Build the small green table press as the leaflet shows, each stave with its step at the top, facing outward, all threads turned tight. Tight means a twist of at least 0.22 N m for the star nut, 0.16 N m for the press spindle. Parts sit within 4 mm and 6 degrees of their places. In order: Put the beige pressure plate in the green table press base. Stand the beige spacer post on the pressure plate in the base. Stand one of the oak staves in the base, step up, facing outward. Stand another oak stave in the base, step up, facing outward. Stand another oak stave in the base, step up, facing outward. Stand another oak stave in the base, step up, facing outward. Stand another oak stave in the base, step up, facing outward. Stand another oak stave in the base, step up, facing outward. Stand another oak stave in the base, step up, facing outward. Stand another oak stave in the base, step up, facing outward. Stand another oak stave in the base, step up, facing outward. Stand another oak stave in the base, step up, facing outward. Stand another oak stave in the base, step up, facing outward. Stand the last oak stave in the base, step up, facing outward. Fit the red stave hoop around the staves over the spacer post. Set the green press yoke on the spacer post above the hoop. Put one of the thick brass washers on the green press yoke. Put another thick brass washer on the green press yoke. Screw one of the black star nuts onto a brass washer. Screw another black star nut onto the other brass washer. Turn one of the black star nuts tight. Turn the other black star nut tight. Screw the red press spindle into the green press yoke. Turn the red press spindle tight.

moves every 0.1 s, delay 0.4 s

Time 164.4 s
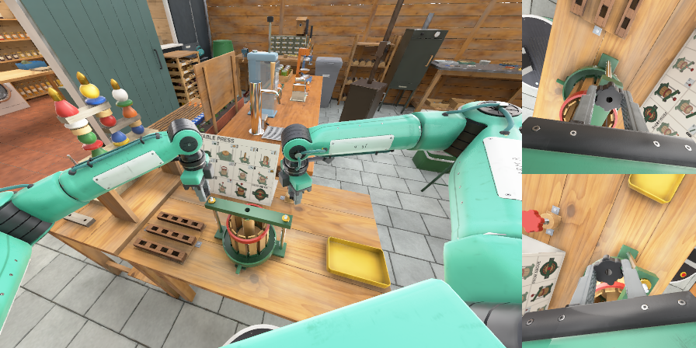C542 R526610343511599505537501407035e611543331 L452611346500600500503500600035e375573297

hold
R500499499500500500500
hold
L501500498
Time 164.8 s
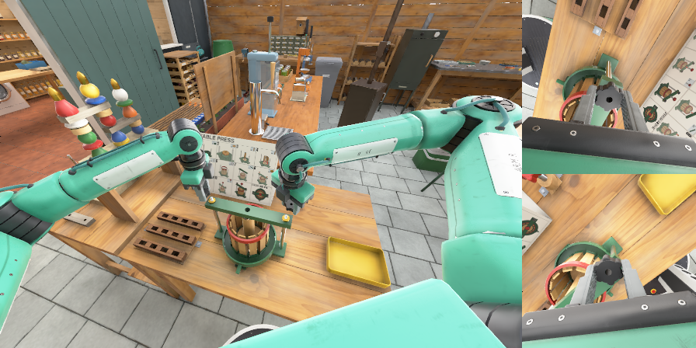C542 R521609333509599509567501426035e608541333 L452610346500600500503500600035e375573297

R498500497500497500500 L505501499500498500500
R497501496500493500500 L510502499500496500500
R496501495500489500500 L511503500500496500500
R496501494500487500500 L508503500500497500500
